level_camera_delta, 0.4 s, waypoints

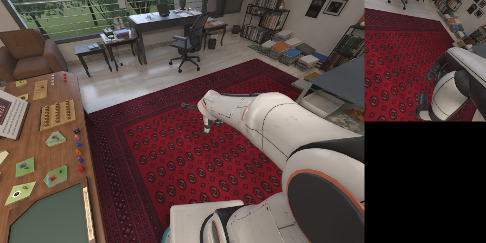R 141 591 511, 0 100 0, 43 1 90, 19, tips 24 38 155, 24 95 156, 9 62 106, -14 57 94, -31 55 85. Base. Camera 808, 0 73 68, 100 0 0

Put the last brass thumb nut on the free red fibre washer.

R500499499500500500501t500500500i500500500m500500500r500500499l500500500 B590510618
